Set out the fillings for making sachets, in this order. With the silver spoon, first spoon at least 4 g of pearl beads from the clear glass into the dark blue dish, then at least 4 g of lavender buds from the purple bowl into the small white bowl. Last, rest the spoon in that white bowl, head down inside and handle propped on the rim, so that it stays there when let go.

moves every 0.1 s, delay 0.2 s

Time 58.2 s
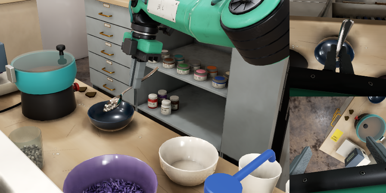C526 R462500509501600501494501400110e495457594 L493592455485598490556500417008e544530379

L496492498510500485500
L495491497510500485500
L494490496511500484500
L492490495511500484500
L491490495511500484500
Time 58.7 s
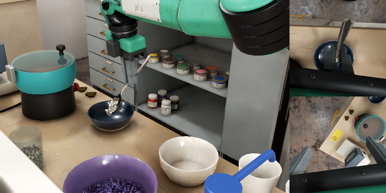C526 R462500509501600501494501400110e495458594 L491589454513599509556500417008e542525377

L490490494510500485500
L489492493510500485500
L489493493510500485500
L490495493509500486500
L491495494508500488500
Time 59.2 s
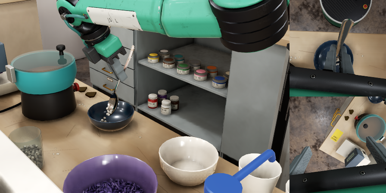C526 R462500509501600501494501400110e495458594 L485584450540587528556500417008e537525379

L494495496506500491500
L497494498503500495500
L499490498500500499500
L499483497498500503500
L496476493496498506500
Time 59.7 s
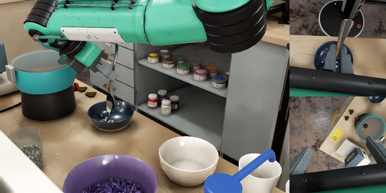C526 R462500509501600501494501400110e495458594 L481582447556573538556500417008e532527384

L490471487495497507500
L481469478496495505500
L474471471498494503500
L471479468498493502500
L470488467497493503500
